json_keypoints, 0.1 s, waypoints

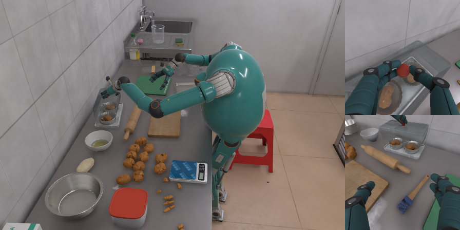R 478 -113 152, 53 58 -62, 73 -68 -1, 120, tips 0 -69 146, 12 68 147, -12 68 147. L 726 134 167, 72 -31 -62, -39 -92 1, 17, tips 0 21 145, 12 -11 146, -12 -15 147. Base. Camera -124 1517 1078, 24 -79 -56, -96 -29 -1
{"right": {"points": [413.9, -182.4, 225.7, 426.5, -65.3, 152.3, 529.0, -160.0, 151.5], "thumb": [0.0, -68.9, 145.5], "index": [11.5, 67.6, 146.6], "middle": [-11.5, 67.8, 147.0]}, "left": {"points": [639.0, 170.9, 241.2, 718.7, 116.9, 167.3, 732.9, 150.5, 167.1], "thumb": [0.0, 20.8, 144.6], "index": [11.5, -11.1, 146.2], "middle": [-11.5, -14.6, 146.6]}, "base": [0.0, 0.0, 0.000]}

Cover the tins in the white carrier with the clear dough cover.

{"right": {"points": [413.7, -182.3, 226.3, 426.3, -65.1, 152.8, 528.9, -160.0, 152.0], "thumb": [0.0, -68.9, 145.6], "middle": [-11.5, 66.8, 146.9]}, "left": {"points": [637.7, 171.9, 221.9, 720.2, 124.6, 147.9, 728.7, 144.8, 147.7], "thumb": [0.0, 1.2, 136.0], "index": [11.5, 4.4, 139.2], "middle": [-11.5, 2.1, 139.6]}, "base": [-0.8, -0.1, 0.000]}
